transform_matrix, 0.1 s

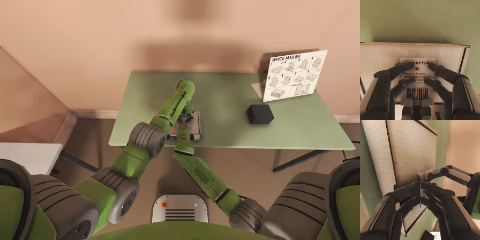R 508 -18 96, 82 -1 -58, 58 -1 82, 0, tips 19 -6 146, 18 6 146, -18 6 146, -18 -6 146. L 576 -23 89, 1 -1 -100, 0 -100 1, 26, tips 18 23 144, 18 -19 144, -18 -17 143, -18 16 143. Base. Head 0 57. Camera 100 -1 808, 54 0 -84, 0 -100 0
right matrix: 0.014 0.577 0.817 0.508 1.000 -0.008 -0.011 -0.018 0.000 0.817 -0.577 0.096; gripper: 0.000; thumb: 0.019 -0.006 0.146; index: 0.018 0.006 0.146; middle: -0.018 0.006 0.146; ring: -0.018 -0.006 0.146
left matrix: 1.000 -0.004 0.014 0.576 -0.004 -1.000 -0.006 -0.023 0.014 0.006 -1.000 0.089; gripper: 0.026; thumb: 0.018 0.023 0.144; index: 0.018 -0.019 0.144; middle: -0.018 -0.017 0.143; ring: -0.018 0.016 0.143
base: 0.000 0.000 0.000
head: 0.000 0.999

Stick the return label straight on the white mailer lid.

right matrix: 0.014 0.576 0.817 0.511 1.000 -0.007 -0.012 -0.018 -0.001 0.817 -0.576 0.100; thumb: 0.019 -0.007 0.146
left matrix: 1.000 -0.003 -0.001 0.574 -0.003 -1.000 0.002 -0.020 -0.001 -0.002 -1.000 0.082; gripper: 0.025; thumb: 0.018 0.023 0.145; index: 0.018 -0.020 0.145; middle: -0.018 -0.021 0.144; ring: -0.018 0.020 0.144
